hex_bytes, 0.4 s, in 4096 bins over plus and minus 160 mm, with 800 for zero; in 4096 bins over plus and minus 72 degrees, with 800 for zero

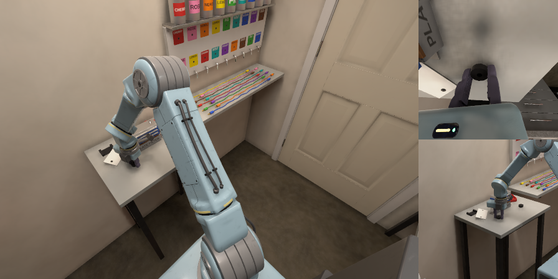R -300 620 498, 0 100 0, 89 0 -45, 28. Base. Camera 635, 0 69 72, 100 0 0

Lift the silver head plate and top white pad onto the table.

8008018008068018010C9800800800
